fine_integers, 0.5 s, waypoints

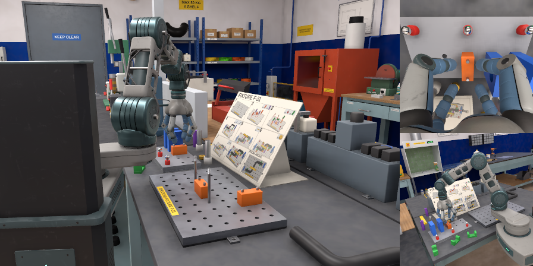R 448 -282 93, -1 0 -100, 88 -47 -1, 56, tips 0 -37 157, 37 0 157, 0 37 158, -37 0 157. Base. Camera -862 -295 401, 97 -5 -22, -6 -100 -1
44765,-28157,9296,-26913,-16123,62,5554,0,-3731,15725,3684,0,15744,0,3724,15757,-3712,0,15733,0,0,0

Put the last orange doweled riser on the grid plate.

44852,-28091,7814,-26930,-16156,-17,5575,0,-3739,15729,3672,0,15749,0,3716,15698,-3739,0,15802,2,0,-1
